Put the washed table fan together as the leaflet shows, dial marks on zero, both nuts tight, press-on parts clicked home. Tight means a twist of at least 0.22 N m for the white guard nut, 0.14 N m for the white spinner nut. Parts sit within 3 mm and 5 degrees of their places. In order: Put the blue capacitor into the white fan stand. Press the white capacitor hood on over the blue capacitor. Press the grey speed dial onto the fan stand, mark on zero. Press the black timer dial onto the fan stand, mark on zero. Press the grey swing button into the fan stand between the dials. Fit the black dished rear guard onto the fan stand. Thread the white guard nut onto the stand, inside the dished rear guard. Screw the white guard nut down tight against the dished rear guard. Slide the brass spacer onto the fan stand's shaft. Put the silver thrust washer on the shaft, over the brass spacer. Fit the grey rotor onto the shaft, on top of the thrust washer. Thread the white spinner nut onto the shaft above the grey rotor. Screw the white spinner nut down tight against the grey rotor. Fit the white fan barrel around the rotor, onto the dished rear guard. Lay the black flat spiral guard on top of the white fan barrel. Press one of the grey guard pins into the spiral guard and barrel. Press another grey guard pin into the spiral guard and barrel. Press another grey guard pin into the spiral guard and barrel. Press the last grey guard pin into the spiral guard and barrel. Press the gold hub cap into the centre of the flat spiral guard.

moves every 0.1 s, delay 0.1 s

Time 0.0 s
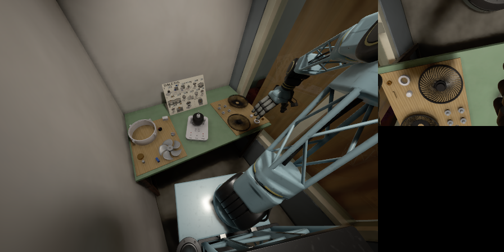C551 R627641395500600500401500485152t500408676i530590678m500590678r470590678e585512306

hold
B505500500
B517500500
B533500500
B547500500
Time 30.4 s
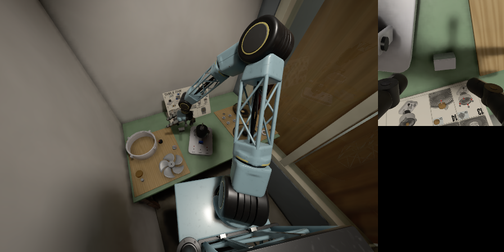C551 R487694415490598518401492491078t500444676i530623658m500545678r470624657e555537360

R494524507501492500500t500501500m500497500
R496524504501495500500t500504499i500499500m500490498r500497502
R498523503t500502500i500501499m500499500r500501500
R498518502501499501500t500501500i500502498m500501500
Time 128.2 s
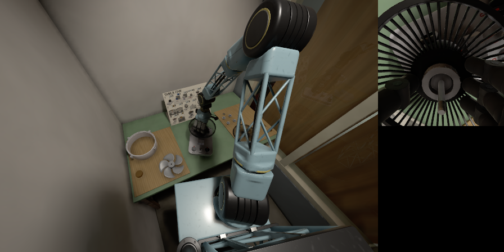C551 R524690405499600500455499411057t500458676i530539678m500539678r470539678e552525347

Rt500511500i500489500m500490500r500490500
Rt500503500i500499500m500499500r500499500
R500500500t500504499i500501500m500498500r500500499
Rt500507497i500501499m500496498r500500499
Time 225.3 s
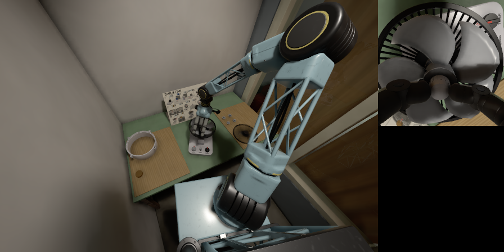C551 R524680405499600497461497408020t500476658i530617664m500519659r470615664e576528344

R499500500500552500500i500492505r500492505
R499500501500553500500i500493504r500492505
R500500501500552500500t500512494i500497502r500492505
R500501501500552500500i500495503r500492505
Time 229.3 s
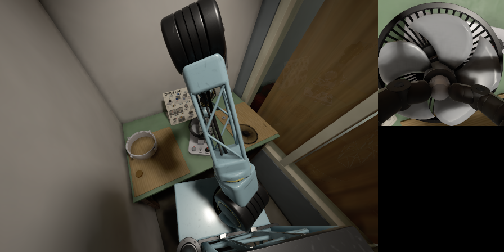C551 R525680405500600497504497400020t500476658i530595676m500519660r470594676e501524333

R500502500500517500500
R499502500500530500500
R498502500500524500500
R499502500499510500500
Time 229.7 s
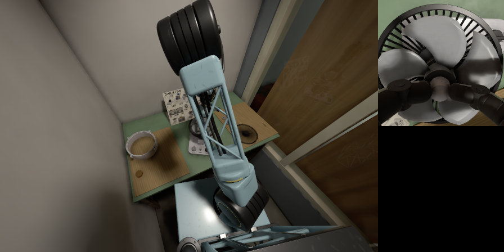C551 R525680405500600498482498402018t500477657i530595676m500519660r470594676e498525333

R499502500
hold
Rt500508496m500486493
R499501500t500503499m500495498
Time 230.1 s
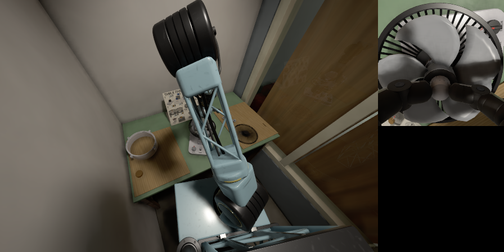C551 R525680405499600497473497404019t500477658i530595676m500519660r470594676e497526333

Rt500499500m500500501
Rm500501500e495502500
R500500500t500498500m500501500
R500497499m500501500
R500492499t500496500m500503500e493499494
R500487499t500495500i500510495m500506500r500510495e487500490
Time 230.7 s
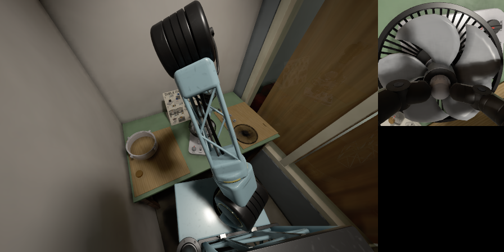C551 R525679405499600497473497404022t500476658i530595676m500521660r470594676e496526332

R499485500t500496500i500517491m500505500r500517491e485501489
R500490500i500517491r500517491
Ri500516489r500519487
Ri500514489r500514490
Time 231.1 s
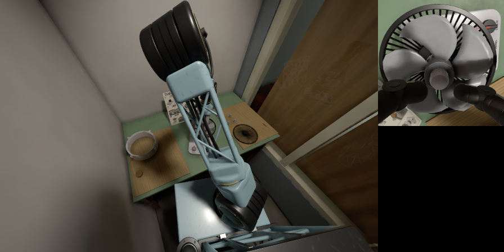C551 R524674405499600497474497404031t500472657i530609669m500526660r470608669e491526329

Rt500500501i500511491r500512491
hold
Rt500489508m500512507r500502498
Rt500459514i500499500m500541514r500498501
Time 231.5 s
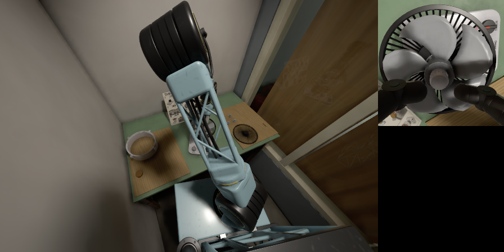C551 R525674405499600497474497404032t500471658i530623658m500526660r470624658e491526329

Rt500430507i500497502m500570509r500496502
Rt500424494i500496502m500579493r500497501
Rt500440484m500556486r500497501
Rm500528487
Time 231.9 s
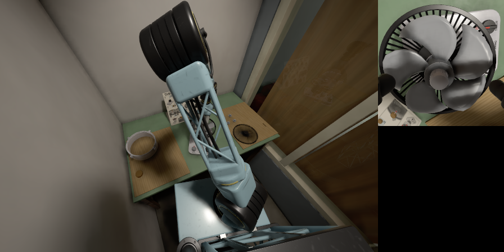C551 R525674405499600497474497404152t500415671i530620660m500590673r470620660e491526329

Rt500485491m500509494
Rt500494496
R499500500500499500500t500501502i500498501m500499500r500498501
R489500498500493500500t500506506i500494503m500494503r500494503e491502494
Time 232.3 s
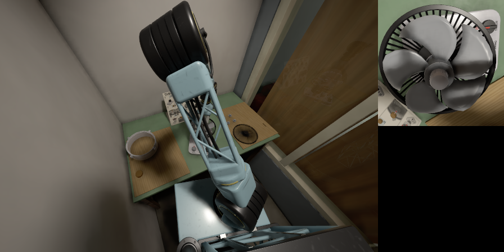C551 R525674405499600497474497404152t500381656i530619660m500618660r470618660e491526329

R477500495501484500500t500510509i500490506m500491506r500491506e484502488
R461500491501473500500t500512510i500489507m500489507r500489507
R449500489500464500500t500513510i500489508m500488509r500489508
R442500488500459500500t500513509i500490508m500489508r500491507
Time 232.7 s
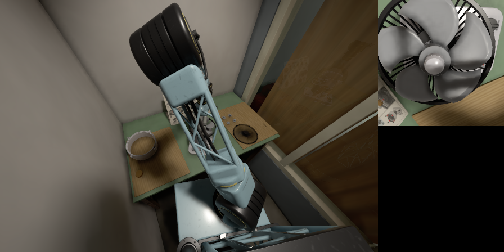C551 R516674403500600498495498400152t500388664i530610665m500610665r470610665e487526325

R437500487501456500500t500513508i500489507m500489507r500491506
R435501485501455500500t500513507i500488507m500489507r500490506
R436500486500455501500t500513505i500488506m500489506r500488507
R437500487499455501500t500511503i500488504m500489504r500488505
